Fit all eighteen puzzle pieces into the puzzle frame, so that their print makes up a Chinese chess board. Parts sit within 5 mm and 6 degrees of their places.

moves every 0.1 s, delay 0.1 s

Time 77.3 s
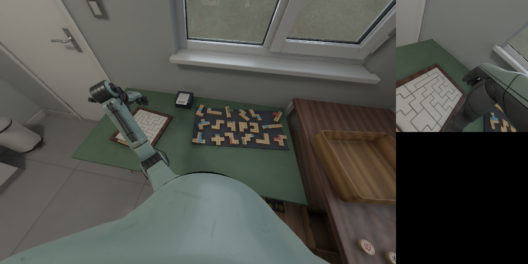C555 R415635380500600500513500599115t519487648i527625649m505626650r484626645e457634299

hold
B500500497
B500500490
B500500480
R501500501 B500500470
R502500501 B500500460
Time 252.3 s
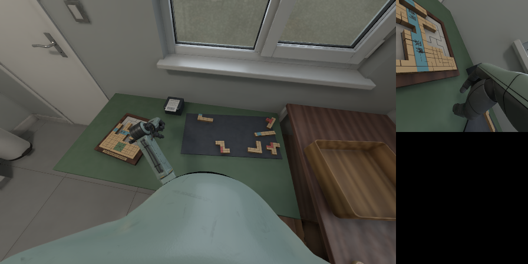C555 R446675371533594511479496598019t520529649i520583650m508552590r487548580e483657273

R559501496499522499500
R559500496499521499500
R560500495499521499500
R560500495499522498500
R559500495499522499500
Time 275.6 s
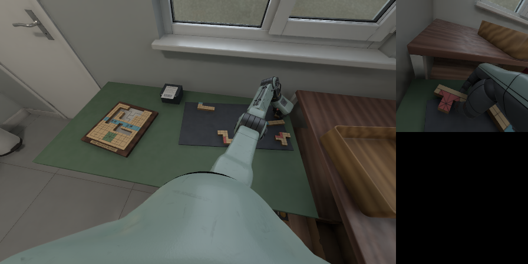C555 R634657399521594527579500439010t519536648i521577650m508552585r487548576e552600325

Rm500500496r500500497
Rm500500496r500500497
Rm500500496r500501497
R500496500
R500490500t503521494m500501497r500501497
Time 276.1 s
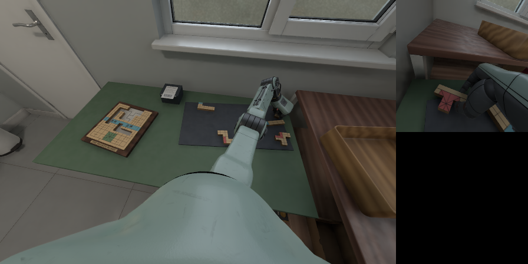C555 R634657399521594527579500439010t519536648i521577650m509553580r487549572e552600325

R499481500
R498470500
R493463500500498500500m500501499r500502498
R487461500500496500500
R480463500500495500500
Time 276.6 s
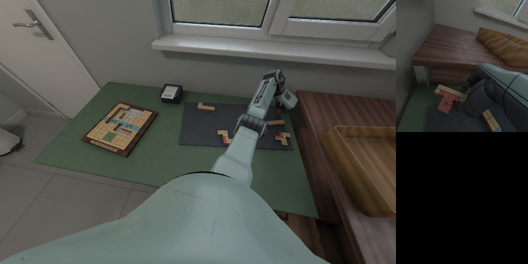C555 R633644399521594528580500440010t519536648i521577650m509554576r487550568e551602325

R472469500500494500500
R466474500499493500500
R460480501499491500500
R451486501500488500500
R444492501500487500500
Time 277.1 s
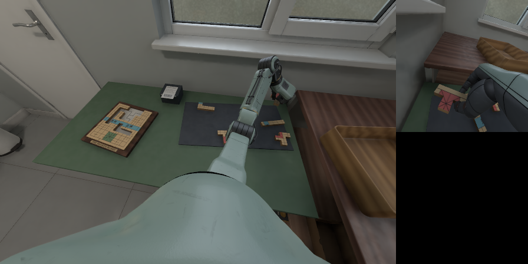C555 R617628399517594530587500451011t519536648i521577650m509554576r487552567e543611323

R441497501499486500500
R439500502499486501500
R439501502500486501500
R439501501500486501500
R439502501499485500500
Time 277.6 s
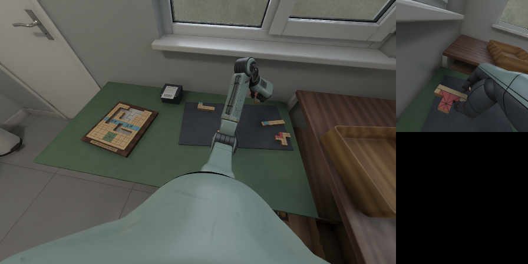C555 R581625400508594534597500477011t519536648i521577650m509554576r487552567e525628318

R439501502499485500500
R440501502499486501500
R440501502500486501500
R440501502500485501500
R439500501500486501500
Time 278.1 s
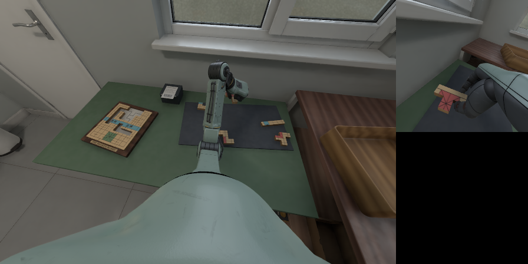C555 R551626401500594535600499502011t519536648i521577650m509554576r487552567e513634315

R439500501499486500500
R440501502500485500500
R441501502500485501500
R441500502500486501500
R440499502500486501500
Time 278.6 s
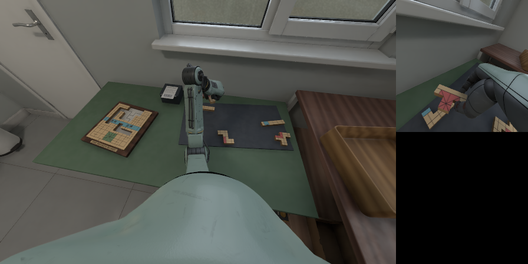C555 R517626401491594534596499529011t519536648i521577650m509554576r487552567e499637312

R440500502500486501500
R441500501500486501500
R441500501500486500500
R441499502500486500500
R440499502500485501500
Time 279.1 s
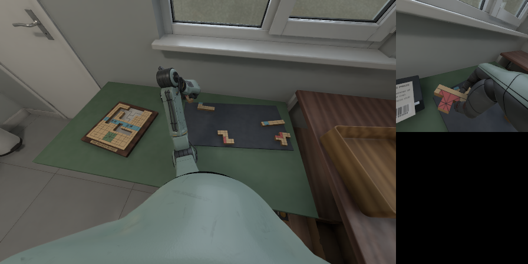C555 R484626402483594530585499553011t519536648i521577650m509554576r487552567e485637310

R440500502500485501500
R441500501500486501500
R441500501500486501500
R441502502500486501500
R441508502501486501500
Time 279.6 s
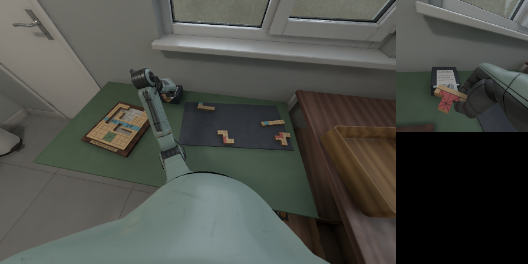C555 R450626403475594523568500574011t519536648i521577650m509554576r487552567e473634309

R441515502501486501500
R441521502500486501500
R443526502500486501500
R450530502501488501500
R460530502501491501500
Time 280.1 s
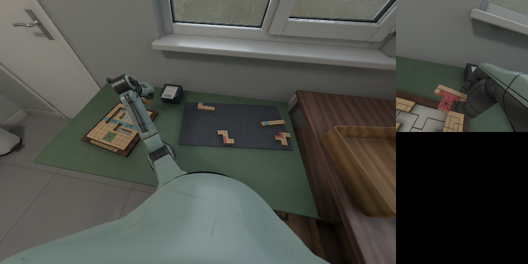C555 R414637403469594515543500590011t519536648i521577650m509554576r487552567e462631305

R473528501501493501500
R484523501501496501500
R494517501
R500510501t504521493
hold
